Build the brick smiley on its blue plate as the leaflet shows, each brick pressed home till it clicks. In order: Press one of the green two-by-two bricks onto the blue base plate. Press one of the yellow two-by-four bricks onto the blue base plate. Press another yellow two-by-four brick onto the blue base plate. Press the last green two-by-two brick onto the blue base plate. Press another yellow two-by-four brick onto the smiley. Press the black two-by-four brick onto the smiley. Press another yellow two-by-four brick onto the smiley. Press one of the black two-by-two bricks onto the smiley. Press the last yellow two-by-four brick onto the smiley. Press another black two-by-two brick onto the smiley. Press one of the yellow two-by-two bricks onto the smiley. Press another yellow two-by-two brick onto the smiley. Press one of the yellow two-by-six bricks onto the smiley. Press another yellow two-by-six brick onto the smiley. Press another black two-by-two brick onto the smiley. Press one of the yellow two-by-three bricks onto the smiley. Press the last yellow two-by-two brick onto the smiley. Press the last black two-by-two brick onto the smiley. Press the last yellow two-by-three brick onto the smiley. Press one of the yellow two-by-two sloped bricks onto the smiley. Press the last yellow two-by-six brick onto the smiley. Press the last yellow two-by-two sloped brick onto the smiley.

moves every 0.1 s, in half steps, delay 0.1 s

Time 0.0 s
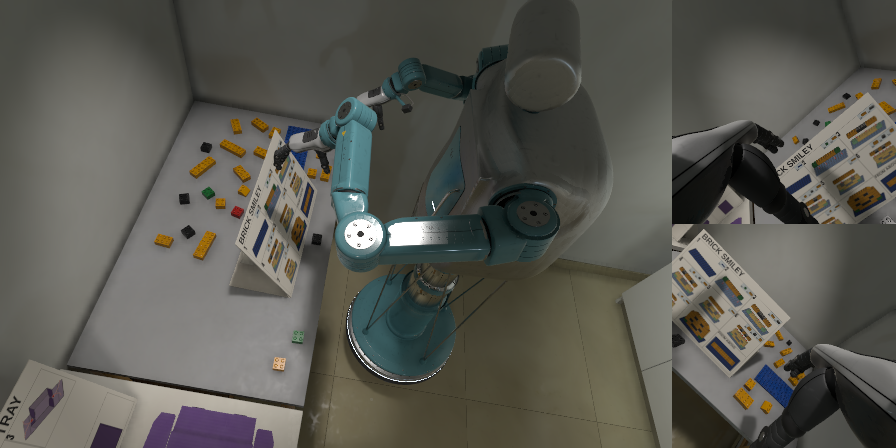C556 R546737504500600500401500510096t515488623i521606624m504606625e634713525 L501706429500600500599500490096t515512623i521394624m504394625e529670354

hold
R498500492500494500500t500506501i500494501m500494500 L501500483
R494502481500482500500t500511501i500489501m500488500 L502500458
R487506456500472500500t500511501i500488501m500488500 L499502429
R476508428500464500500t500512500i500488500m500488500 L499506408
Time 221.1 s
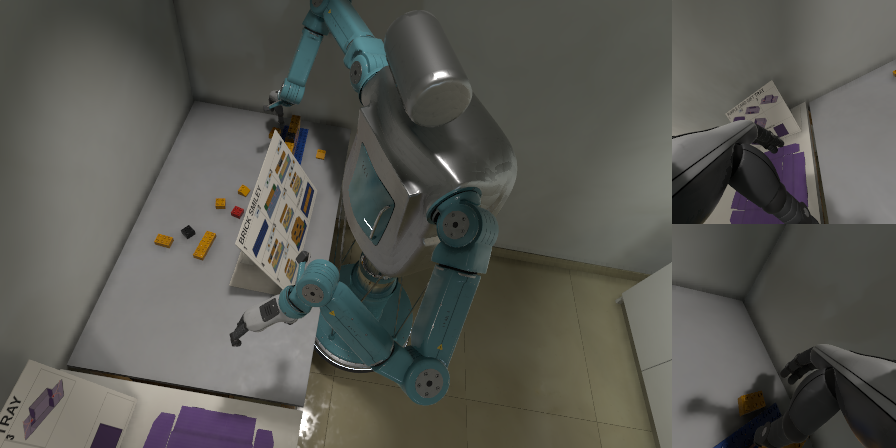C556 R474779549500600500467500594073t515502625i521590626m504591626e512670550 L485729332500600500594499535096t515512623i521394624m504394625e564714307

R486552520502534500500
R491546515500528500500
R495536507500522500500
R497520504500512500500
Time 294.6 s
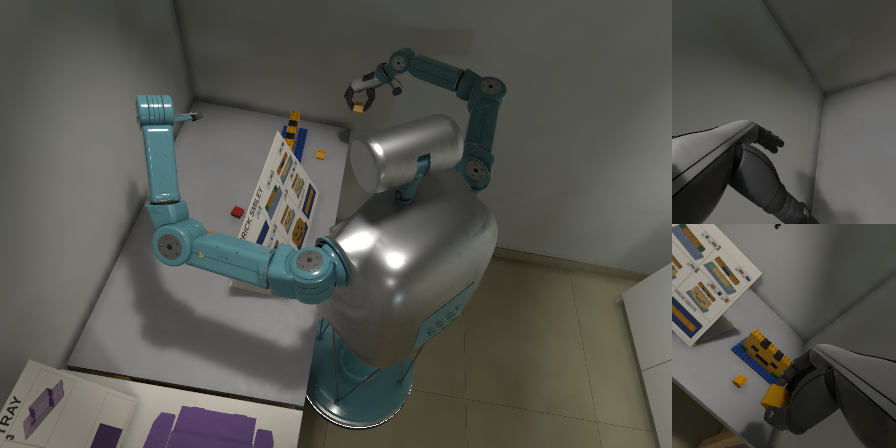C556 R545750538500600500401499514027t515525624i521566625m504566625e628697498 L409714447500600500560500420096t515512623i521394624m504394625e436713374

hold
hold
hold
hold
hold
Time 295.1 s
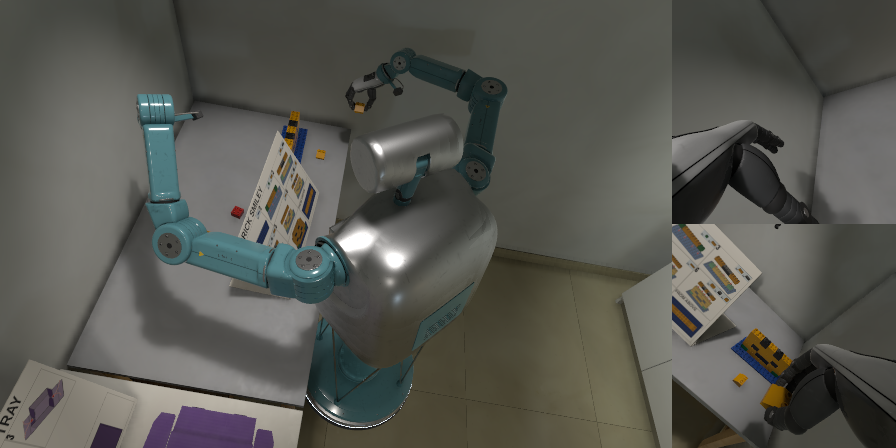C556 R545750538500600500401500514027t515525624i521566625m504566625e629697497 L409714447500600500560500420096t515512623i521394624m504394625e435713375

R474502494
R444506486502498501500
R419516478502496501500
R408524475
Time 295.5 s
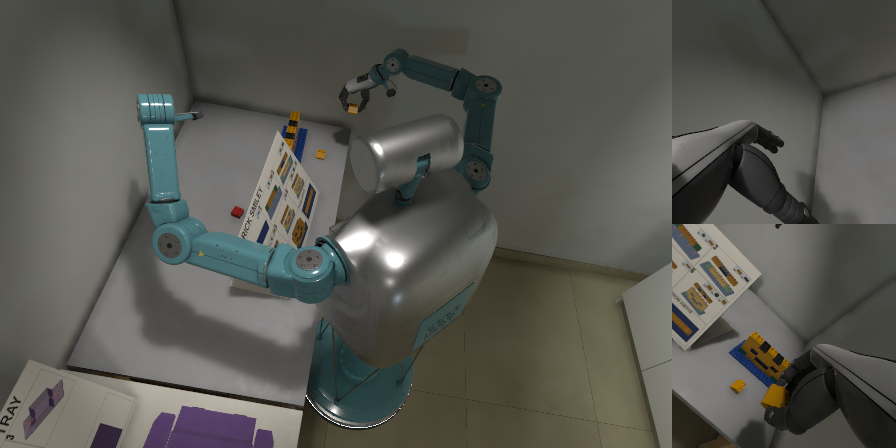C556 R538751536499600501401499513027t515525624i521566625m504566625e625697499 L409714447500600500560500420096t515512623i521394624m504394625e435713375

R404530473500498500500e421502515
R402530472500498500500t499516496m501493498e417502510
R403532470500498500500e412504506
R403532470500498500500e411510501
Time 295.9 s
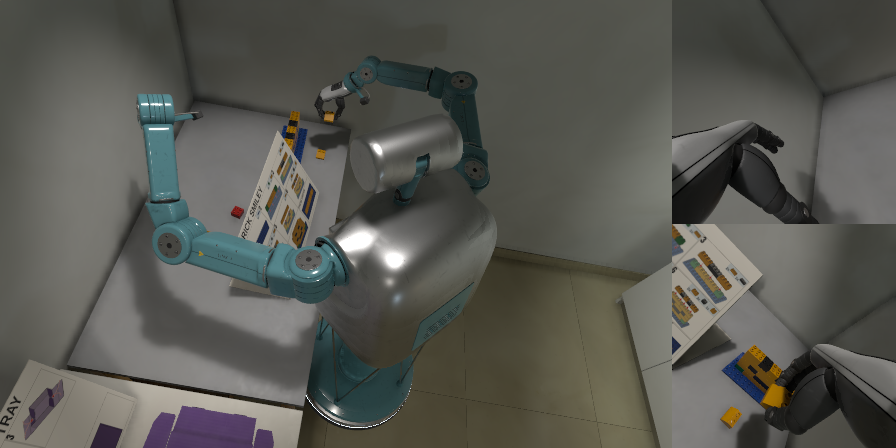C556 R517757530500600500401500511027t515525624i521566625m504566626e609698502 L409714447500600500560500420096t515512623i521394624m504394625e435714375

R402534472500496500500e410516493
R404538473
R410540474502498501500
R422540477502498501500
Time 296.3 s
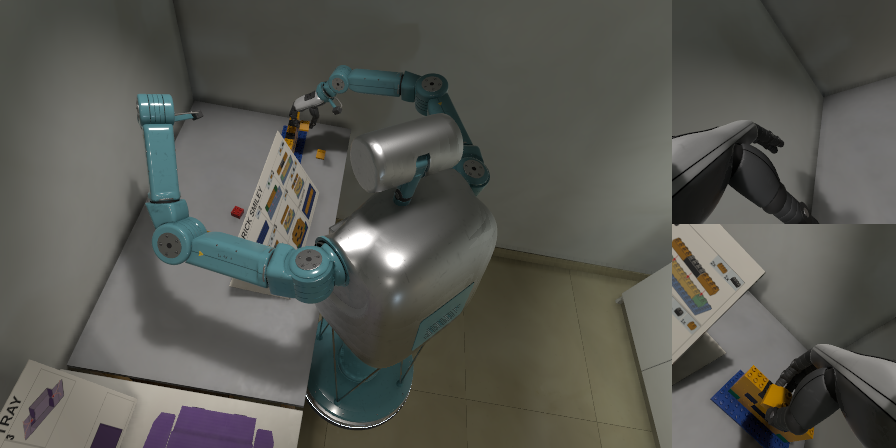C556 R497765524501600500400501509027t514525624i521566625m504566626e589701500 L409714447500600500560500420096t515512623i521394624m504394625e435713375

R444538483t502515496
R465536490
R484522497
hold
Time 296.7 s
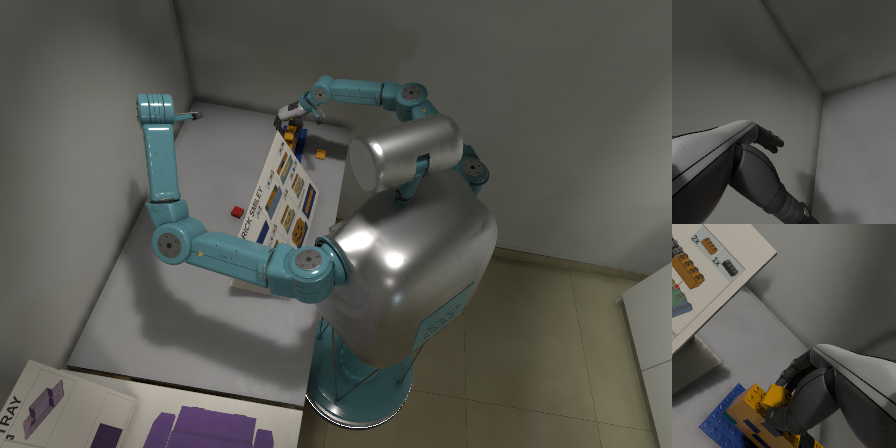C556 R486773521501600500400500509027t515525624i521566625m504566626e576707497 L409714447500600500560500420096t515512623i521394624m504394625e435713375

hold
hold
hold
R502514501500498500500
R502526501499496502500
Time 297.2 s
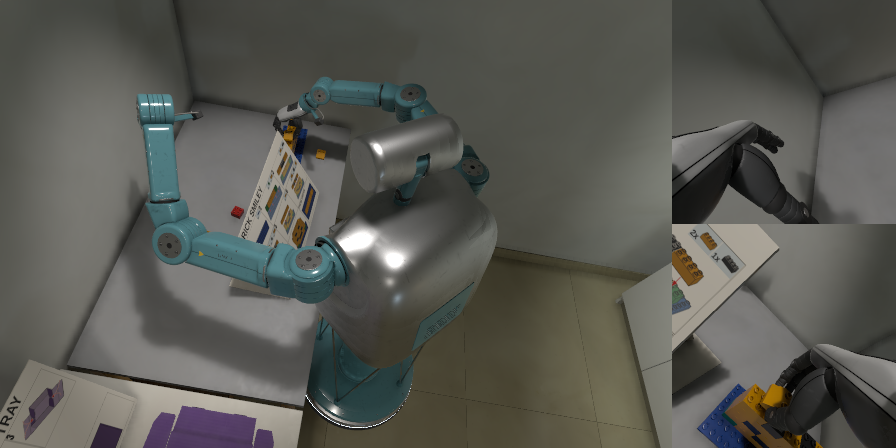C556 R486773521500600501400500508027t515525624i521566625m504566626e575708496 L409714447500600500560500420096t515512623i521394624m504394625e435713375

R500524500
R500512500500500500500
hold
hold
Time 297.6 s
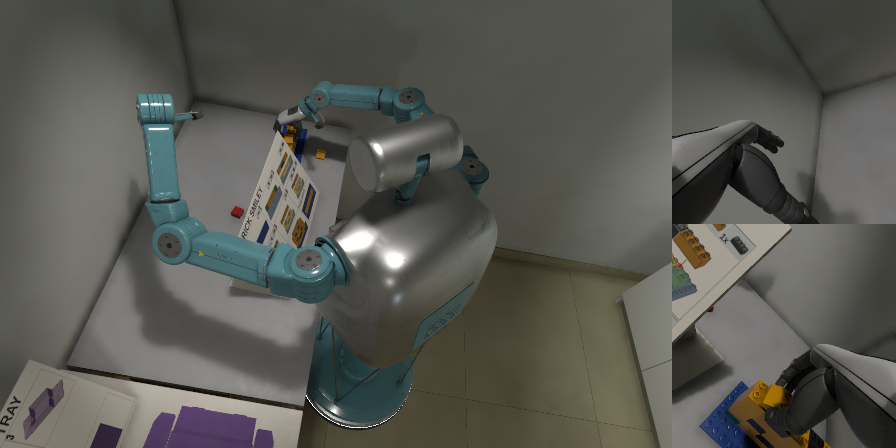C556 R486777521500600500400500507027t515525624i521566625m504566626e575711496 L409714447500600500560500420096t515512623i521394624m504394625e435713375

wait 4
R501500498
Rt502516496
hold
hold
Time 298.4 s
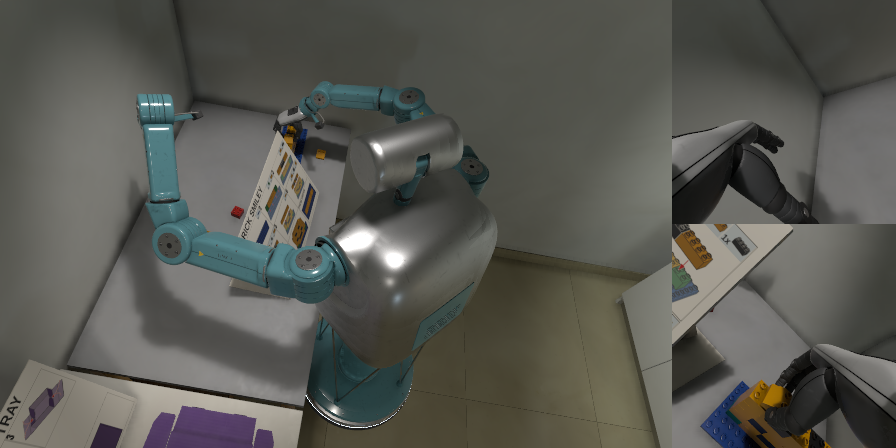C556 R486777521500600500400500507027t515525624i521566625m504566626e575711496 L409714447500600500560500420096t515512623i521394624m504394625e435713375

hold
R499500502
hold
hold
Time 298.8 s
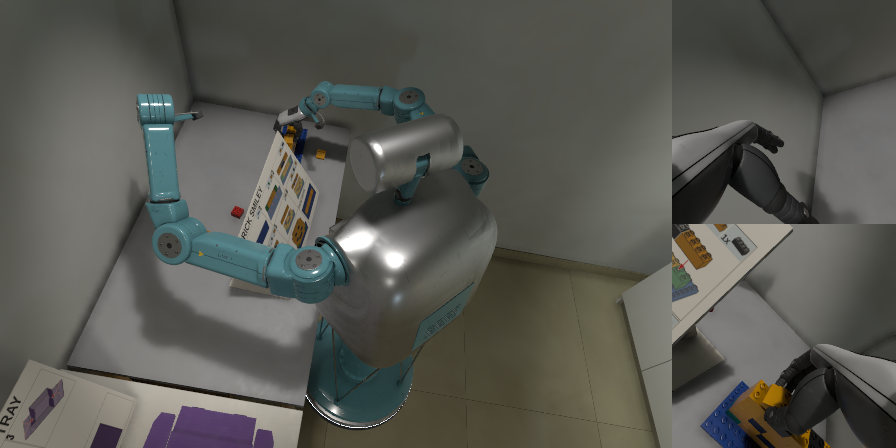C556 R486777521500600500400500507027t516524624i521566625m504566626e575711496 L409714447500600500560500420096t515512623i521394624m504394625e435713375

hold
R500504500
R500508500
R500510500
R500510500
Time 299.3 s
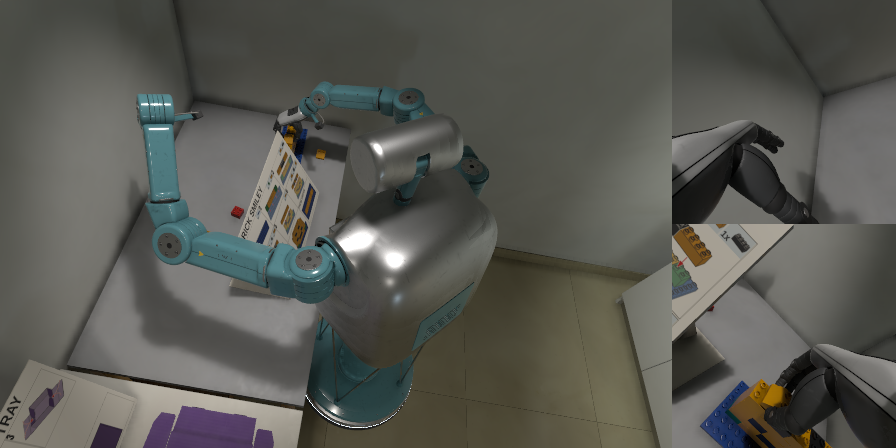C556 R486778521500600500400500507027t516524624i521566625m504566626e575712496 L409714447500600500560500420096t515512623i521394624m504394625e435713375

hold
hold
R503520499t502520495i499489496m500492497
R505528498t503530490i499482493m500488495e498508499
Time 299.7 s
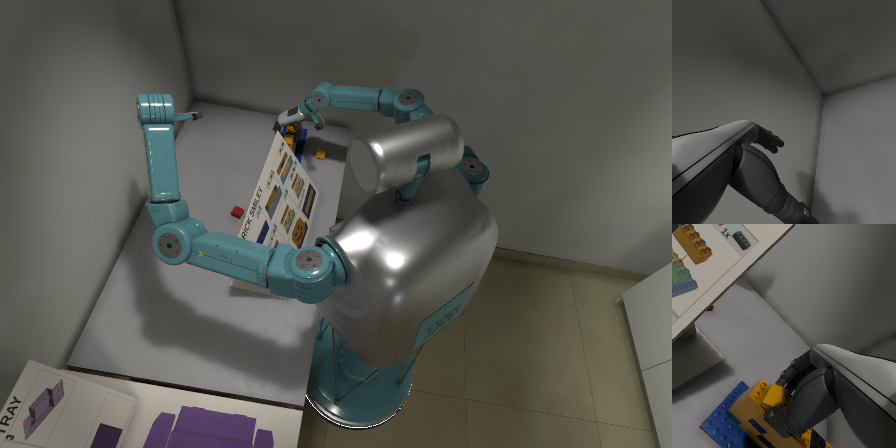C556 R486778521499600500400499507026t516524624i521566625m504565626e575712496 L409714447500600500560500420096t515512623i521394624m504394625e435713375

R505526498t503533488i499480493m500487495
R504522500499500497500
R504522500
Ri500480493
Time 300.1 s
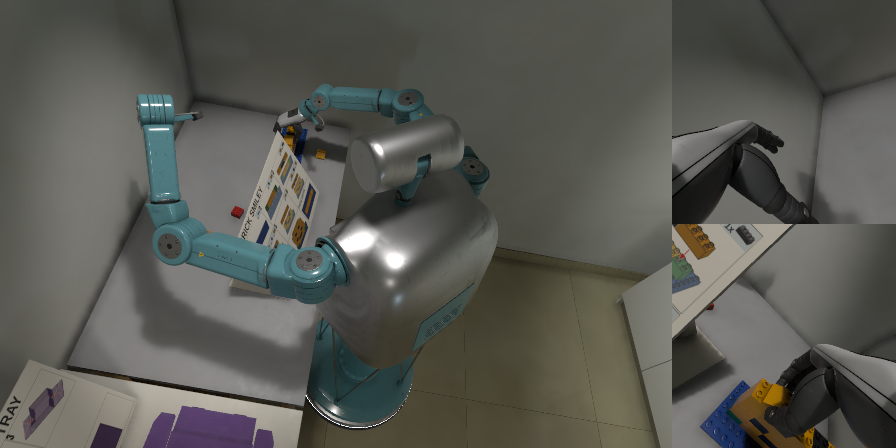C556 R486779521499600500400499507025t516525624i520565625m504565625e574712496 L410714447500600500560500420096t515512623i521394624m504394625e435713375

hold
R504516500t501517496i500490497m500494498 L499512497500494500500t500495501i500505501m500506500
R500506500t499500500i499500500m500499500 L497532487500484500500t500489501i500511501m500511500
R500500500t500499500i499501500m500501500 L495560478500478500500t500489501i500512501m500512500
R500498500t500499500i499501500m500501500 L494582471500476500500t500488500i500512500m500512500
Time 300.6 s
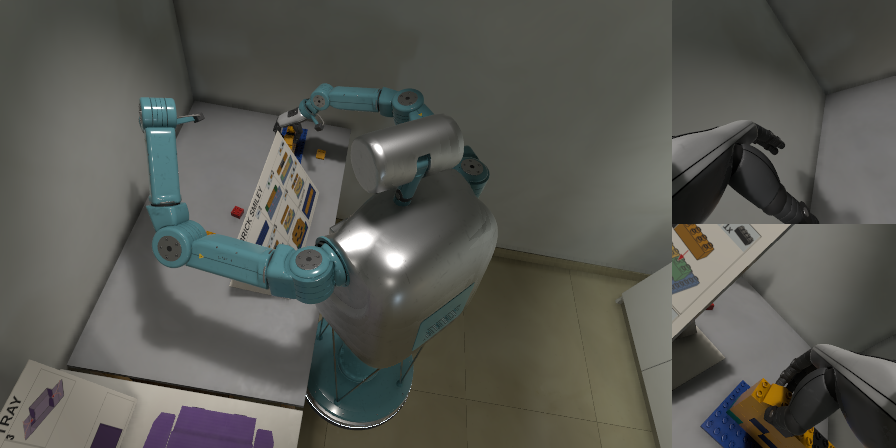C556 R486779521500600500400500507027t516524624i521566625m504566625e574712496 L409717446500600500564500423092t515507624i521400625m504399625e435716373

R500482500t500499500i500502500m500502500 L494598468500476500500t500488500i500511500m500512500
R500454500501502503500t500498500i500502500m500503500 L494604468500476500500t500488500i500511500m500512500
R499426497501508503500t500492500i500509500m500510500 L494606468500476500500t500495500i500502500m500502500
R500408491502518501500t500490500i500512501m500512500e517424506 L495606469500478500500t500484499i500509499m500505499
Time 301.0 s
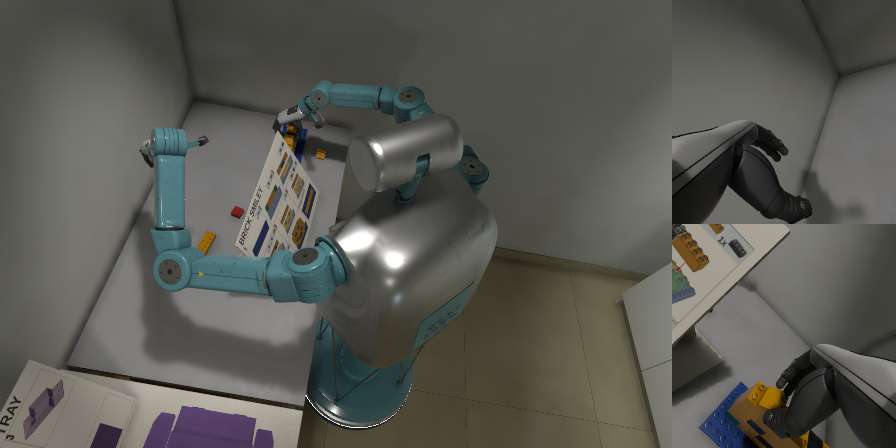C556 R486775521499600500400499508032t515522625i520568625m504568625e575709496 L408736439500600501577501436062t515492624i521415626m504415625e436727363

R500400482500526500500t500493500i500510500e515408501 L494604471500480500500t500497500i500503500m500503500
R499398470500532500500e512404493 L494598472498480499500t500492500i500507500m500505500
R501404462498536499500e512406484 L495584478498482499500t500504500i500499500m500502500
R501410456498538499500i501501500e503408475 L497566483500484500500
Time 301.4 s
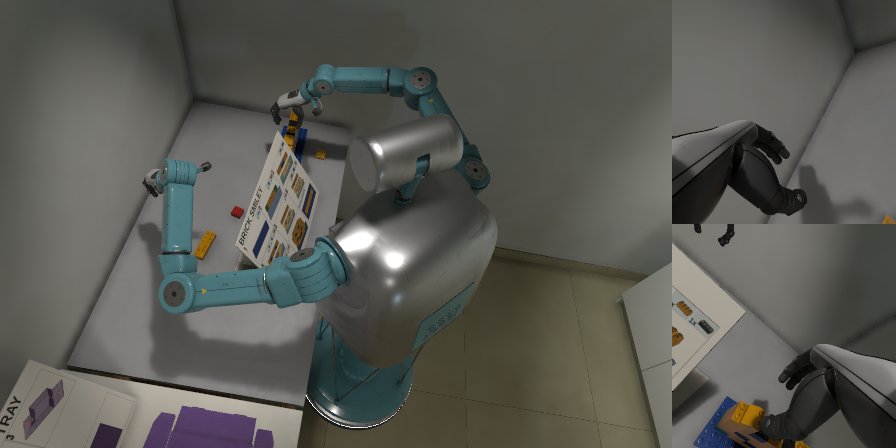C556 R486754518499600501403499525052t515513625i520580625m503579625e579692497 L407758433500600500586500449049t515484624i521421625m504419625e439737353

R501420452498538499500e495414469 L499544488500488500500
R501430449498538499500
R499436448500538500500 L500504500
R501442445500538500500
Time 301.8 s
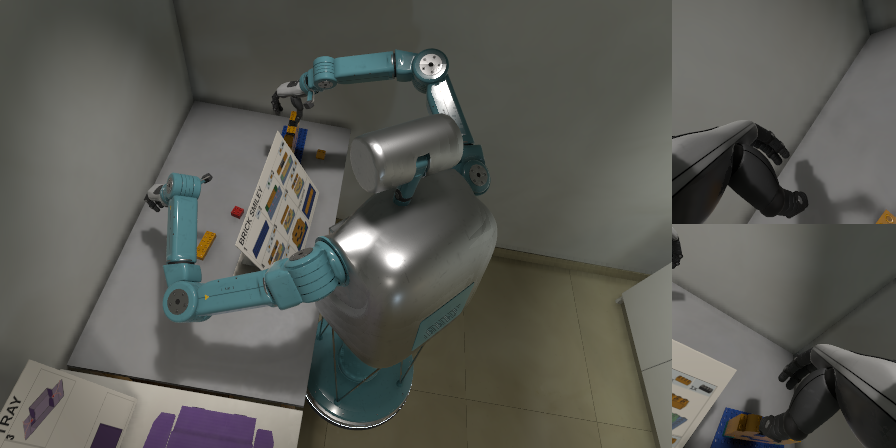C556 R486737508499600501414499550053t515513625i521580625m504580625e579673491 L406768430500600500590500456051t515486624i521420625m504420625e441740350

R499448444498538499500
R500454442498538499500e480462463
R500460442498538499500e477472466
R501464443500538500500
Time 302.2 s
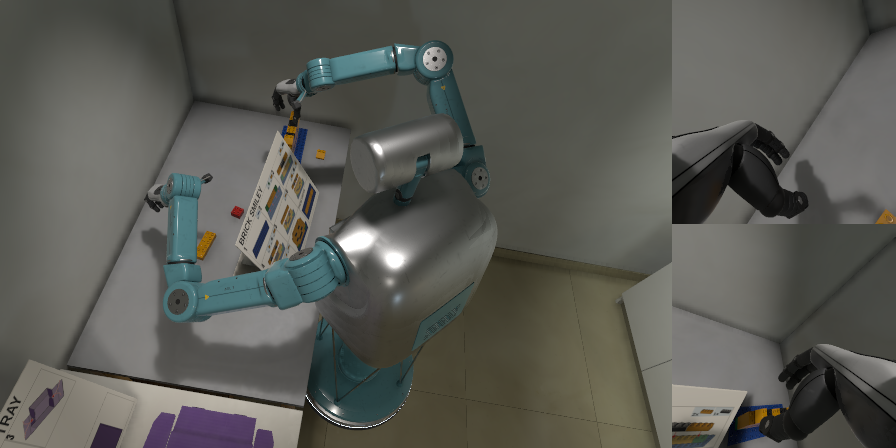C556 R486726496500600501431499572053t515513625i521580625m504580625e576662482 L406768430500600500590500456052t515487624i521420625m504420625e441740350

R501466445500538500500 L500498500
R501470445498536499500
R501474445498536499500
R501478445500538500500
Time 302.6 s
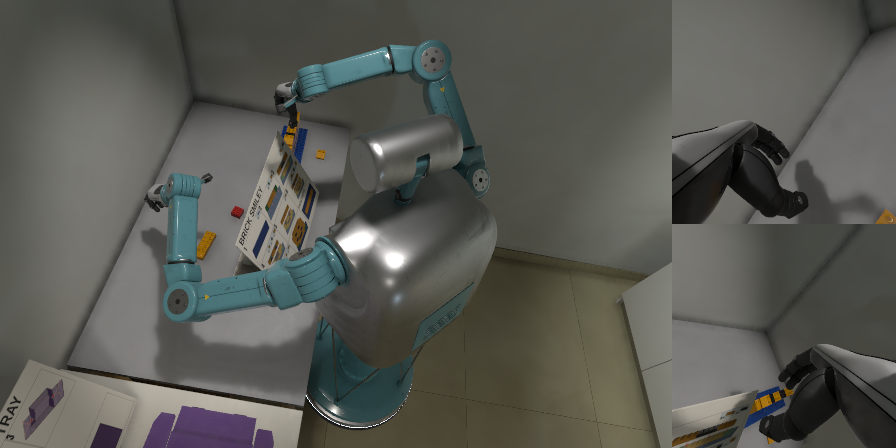C556 R487718484500600500453499588053t515513625i521580625m504580625e570656474 L406768430500600500590500456052t515487624i521420625m504420625e441740350

R500482446501538498500
R499486448499538497500e461498461
R501488453498536499500e464508473
R500492460500534500500e467516481
